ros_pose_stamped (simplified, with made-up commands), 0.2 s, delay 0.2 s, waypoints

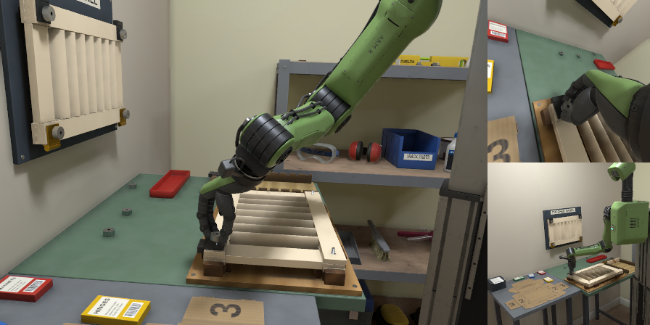R 330 -462 68, 0 0 -100, -26 -96 0, 17, tips 15 29 124, 24 62 125, 5 61 125, -10 43 56. Base. Camera 853 -72 364, -82 -53 -23, -55 84 4
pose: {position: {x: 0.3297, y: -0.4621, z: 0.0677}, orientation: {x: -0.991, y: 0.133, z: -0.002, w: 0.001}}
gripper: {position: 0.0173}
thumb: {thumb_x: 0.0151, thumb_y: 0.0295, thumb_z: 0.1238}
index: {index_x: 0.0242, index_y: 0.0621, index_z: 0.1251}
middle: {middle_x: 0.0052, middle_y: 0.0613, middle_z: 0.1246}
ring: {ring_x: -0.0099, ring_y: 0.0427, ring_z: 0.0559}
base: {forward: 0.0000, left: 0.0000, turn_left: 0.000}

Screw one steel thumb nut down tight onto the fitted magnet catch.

pose: {position: {x: 0.3274, y: -0.4644, z: 0.0674}, orientation: {x: -0.991, y: 0.133, z: -0.001, w: -0.002}}
gripper: {position: 0.0025}
thumb: {thumb_x: 0.0169, thumb_y: 0.0397, thumb_z: 0.1214}
index: {index_x: 0.0230, index_y: 0.0560, index_z: 0.1233}
middle: {middle_x: 0.0061, middle_y: 0.0587, middle_z: 0.1238}
ring: {ring_x: -0.0099, ring_y: 0.0427, ring_z: 0.0558}
base: {forward: 0.0001, left: 0.0000, turn_left: 0.000}
